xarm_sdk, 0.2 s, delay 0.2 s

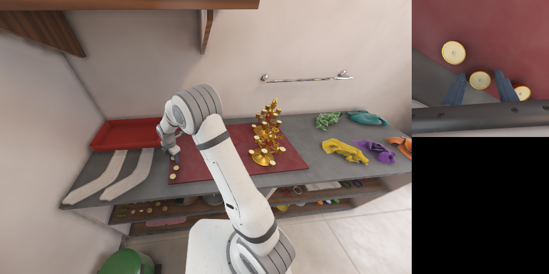R 487 355 35, -1 0 -100, -65 -76 0, 47. Base. Camera 5 152 691, 71 2 -70, 3 -100 0
arm.set_servo_cartesian([487.0, 355.0, 35.3, 179.7, 0.2, -40.5])
arm.set_gripper_position(360)
base.move(0.0, 0.0, 0.0)

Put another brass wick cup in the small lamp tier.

arm.set_servo_cartesian([487.4, 355.1, 35.4, 179.8, 0.2, -40.5])
arm.set_gripper_position(51)
base.move(0.2, 0.0, 0.0)
